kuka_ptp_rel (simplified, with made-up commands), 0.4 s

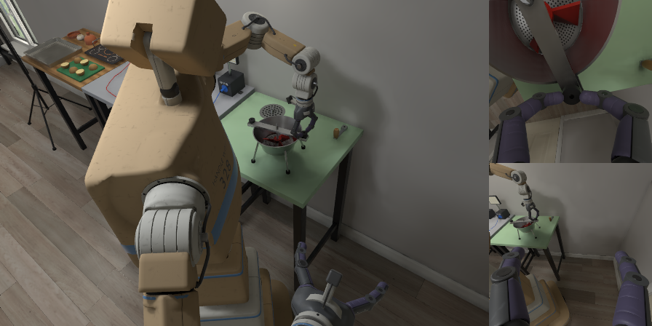R joints -4 57 54 133 -84 34 173, 301 -301 465, 44 80 -41, 84 -53 -12, 126, tips 0 -74 146, 0 74 147. L joints 82 60 -106 96 -68 -6 -16, 349 420 152, 0 0 -100, 78 62 0, 19, tips 0 20 130, 0 -16 131. Torso joints 694. Base. Camera 185 -606 1046, -5 71 -70, 99 -3 -10

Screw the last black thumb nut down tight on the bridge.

R: PTP_REL {A1 0.24, A2 0.28, A3 0.00, A4 -0.01, A5 0.10, A6 0.15, A7 0.38}
L: PTP_REL {A1 4.32, A2 -0.60, A3 -6.25, A4 0.42, A5 2.38, A6 1.84, A7 -44.30}
L: GRIP(4.5)
SET_torso({t1 -1.9})
